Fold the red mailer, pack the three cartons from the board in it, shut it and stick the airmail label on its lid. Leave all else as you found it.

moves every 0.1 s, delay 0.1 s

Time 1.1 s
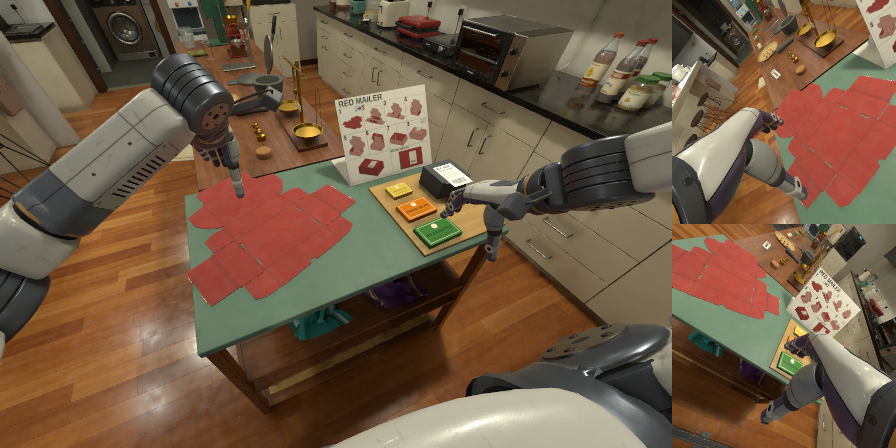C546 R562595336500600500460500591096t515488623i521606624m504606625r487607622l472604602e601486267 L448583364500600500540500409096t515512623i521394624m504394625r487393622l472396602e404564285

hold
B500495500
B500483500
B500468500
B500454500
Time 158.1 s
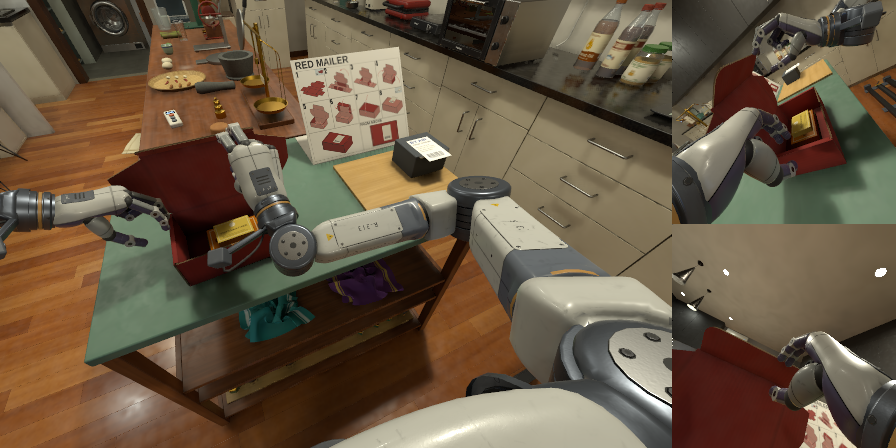C546 R455569360442526578495404527041t515519624i524575626m506575625r490541562l478540556e561581337 L409597338537592516433538436036t515478624i524428625m506427625r490460563l478461556e372581240

R547512524467481500500r500500502e579467478 L471487484481470482500r500500502
R542512528467485505500r500500502l501500501e563473475 L472489489485470481500l500500502
R536512533466491510500l501500501e546482477 L474490495489469480500r500500501
R529512537465496514500r500499501e527488484 L478491500495468478500l501500501
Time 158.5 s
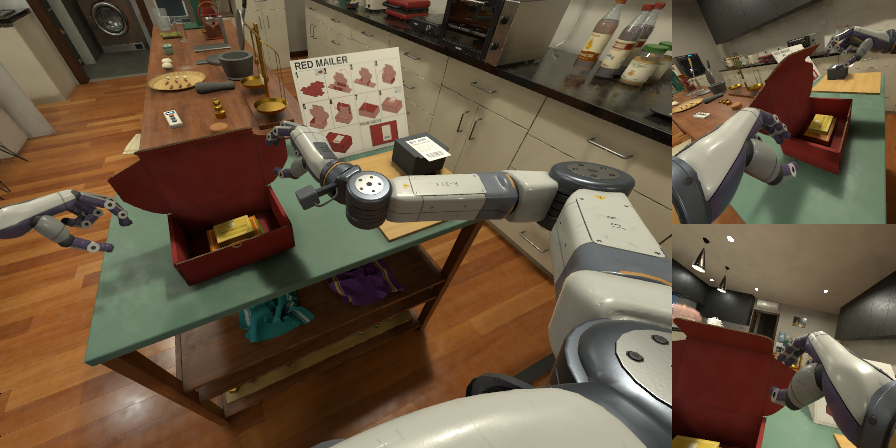C546 R473575370425551542487427567041t515519625i524575626m506575625r490541565l478540559e592569330 L398592333555582515480530407036t515479625i524428625m506428625r490460565l478461559e366577226

R524511538466499516500l500499501e516491490 L482492503500468478500
R520510536469501516500 L485493504502470479500
R518509532472501514500 L487494505502472481500
R514508527477501512500 L489495506502475483500
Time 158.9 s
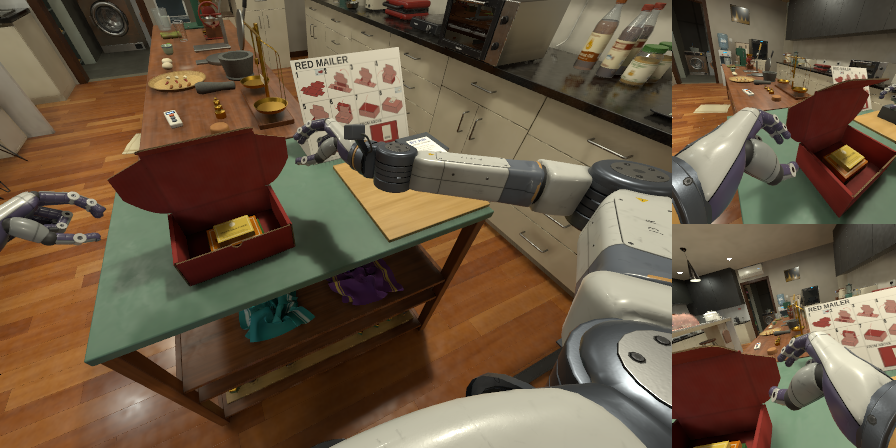C546 R482579384413547516498465594041t515519625i524575626m506575625r490540566l478539560e601565324 L391587335565563542532527409036t515479625i524427625m506428625r490460566l479461559e364574213

R507506520484502509500 L493495505502480486500
R502505515488503507500 L495496504502483488500e501502495
R500504514489503507500 L495497504501484488500e504517497
R496504515490504508500 L494497507501482486500e509533503
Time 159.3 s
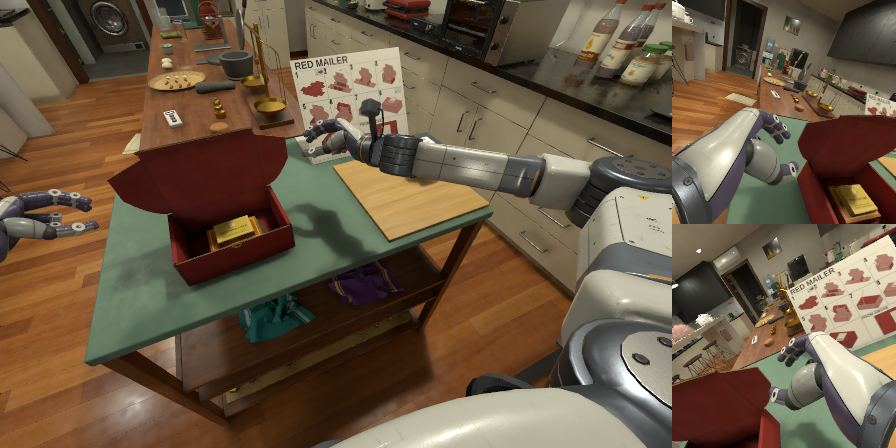C546 R485581392407537509504488599041t515519625i524575626m506575625r490540566l478539560e601564325 L388585338561549562561520423036t515479625i524427625m506428625r490460566l479461559e364572208

R487504515492507510500 L492495512502478484500e514544511
R480503511494508509500 L491496518504477482500e519549520
R479502503 L494498524505481483500e522547529
R483500497500502501500 L501500525505487488500e521537531
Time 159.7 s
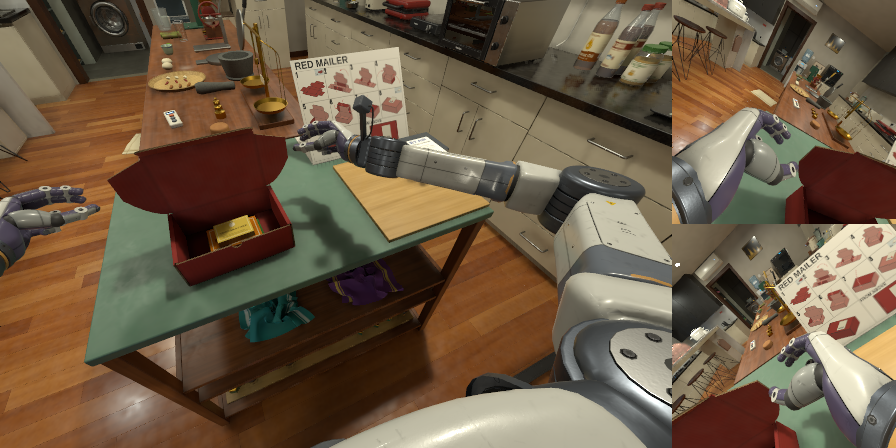C546 R479582397404526513514500599041t515519625i524575626m506575625r490540566l478539560e595570328 L384583344550533580584506445036t515479625i524427625m506428625r490460566l479461559e369588212

L510501521503494494500e516524527
L513500513
L508500506
hold
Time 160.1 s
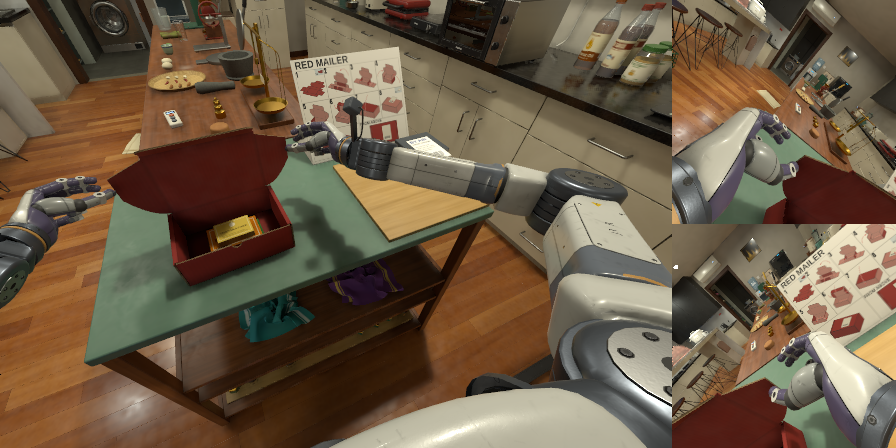C546 R476582396404526514515500599041t515519625i524575626m506575625r490540566l478539560e592572329 L388582352546526585588500452036t515479625i524427625m506428625r490460566l479461559e375599222

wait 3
R500500500
L501500499
hold
hold
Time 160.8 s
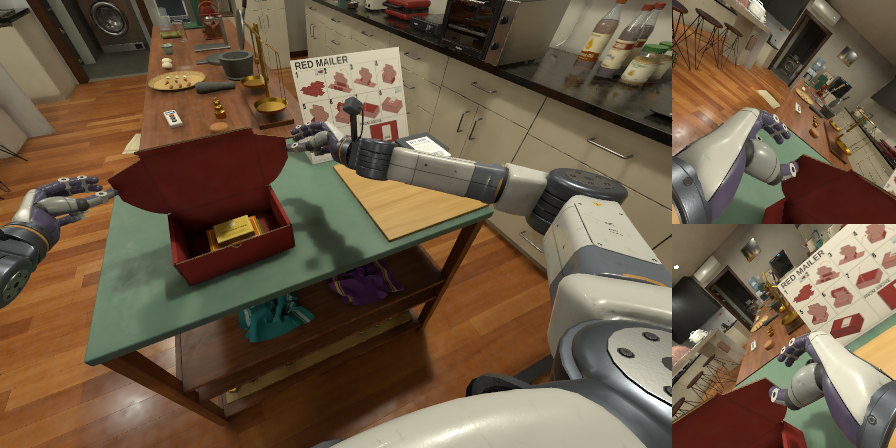C546 R476582396404526514515500599041t515519625i524575626m506575625r490540566l478539560e592572329 L388582352546526585588500452036t515479625i524427625m506428625r490460566l479461559e376599223

hold
R487500492t500505500i500494500m500495500 L514500505t500494500i500504500m500505500
R476501484 L527500509
R474501483t500505500i499494500m500495500e484506507 L530500510500499500500i500504500
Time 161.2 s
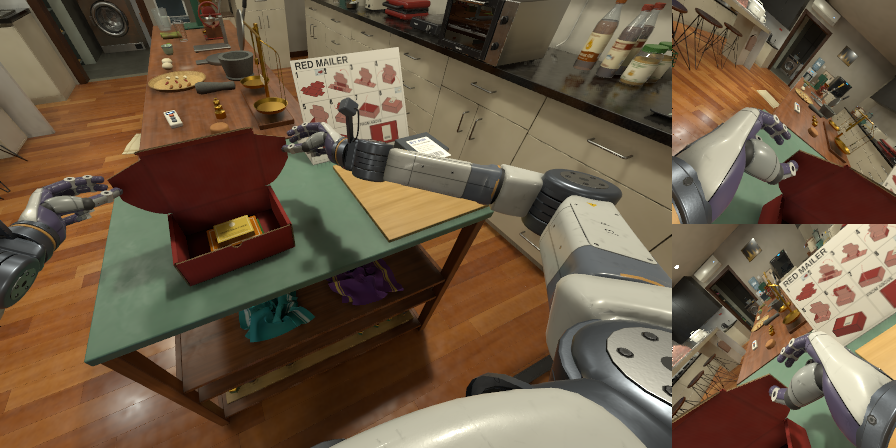C546 R472582394404526514514500599036t515521625i524572626m506572625r490540566l478539560e591572330 L392582353546526585588500452031t515476625i524430625m506431625r490460566l479461559e377600224

R480501486t500502500i499499500m500498500 L524499508t500497499i500501500
R489500492500499500500t500507498i499496499m500496499r500500499l501500499 L513499504t501492498i500503499m500504499r500500499l500500499
Rt499503500i500498500m500497500r500500501l501500500 Lt500501500i500501500m500501500r500500501l500500501
Rt500508498i500495499m500496499r500500499l501501499 Lt500502500m500499500r500500501l500500501
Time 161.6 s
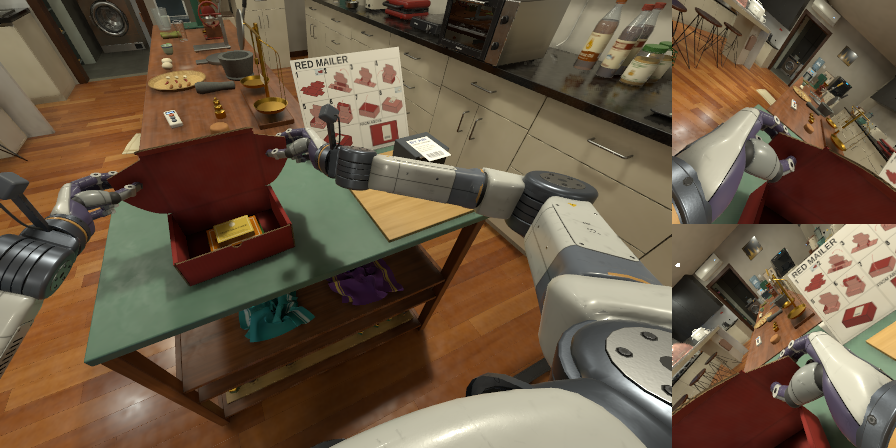C546 R465582389404526513514500599025t516528624i523567625m506568625r490540565l479539559e585575332 L400582356545526585588501453020t516469623i524433625m506435625r490460565l479461559e382605230

Rt500498500i501501500m500501500r500500501l500500501 Lt499504501
Rt500502500i500496500m500496500 L500500500t500497500i500504500m500504500
hold
Rt500502501 Lt500496500i500504500m500505500
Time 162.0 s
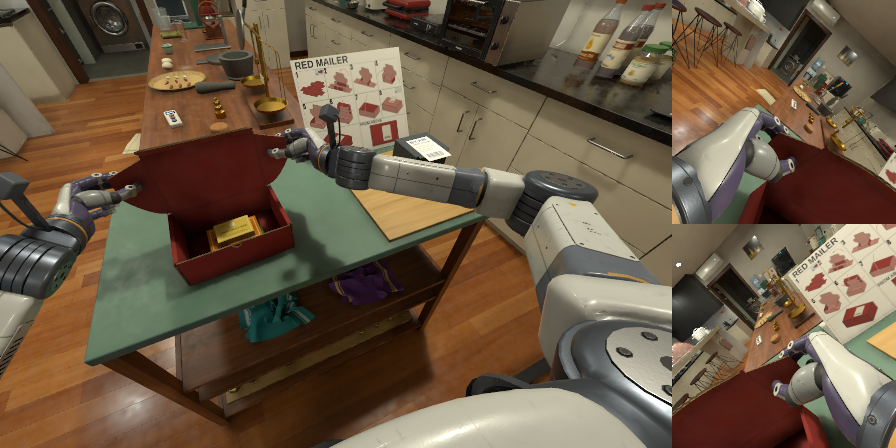C546 R465582389404526513514500599020t515530624i524564625m506565625r490540566l479539560e585575332 L400582356545526585588501453021t515471624i524435625m506436625r490460566l479461560e382605230

Rt500502501i500496500m500496500 Lt500497500i500504500m500505500
Rt500503500i500496500m500496500 Lt500497500i500504500m500505500
Rt500504500i500496500m500496500 Lt500497500i500504500m500505500
Rt500505500i500495500m500496500 Lt500497500i500504500m500505500
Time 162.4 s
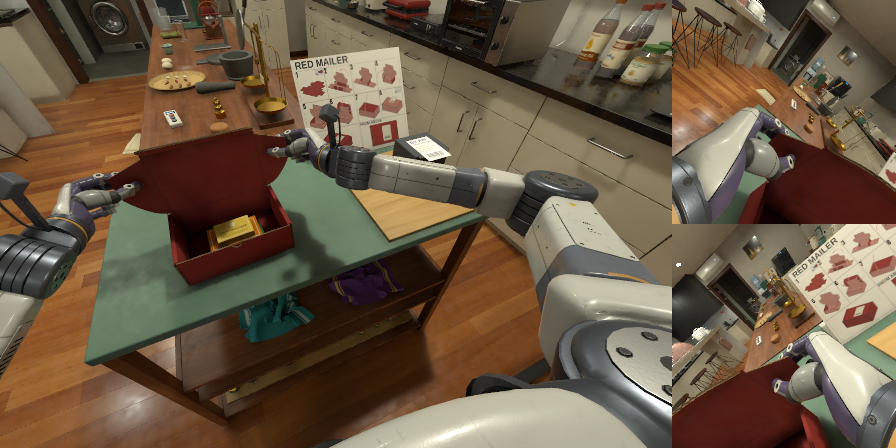C546 R465582389404526513514500599012t515533624i523559625m506559625r490540567l478539560e585575332 L400582356545526585588500453011t515467624i524440625m506442625r490460566l479461560e382605230

Ri500495500m500496500 Lt500497500i500504500m500505500
Ri500501500m500496500 Lt500496500i500505500m500501500
Rt500499500i500501500m500496500 Lt500501500i500505500
Rt500502500i500499500m501500500 Lt500495498i499502499m500504498r500500499l500500499
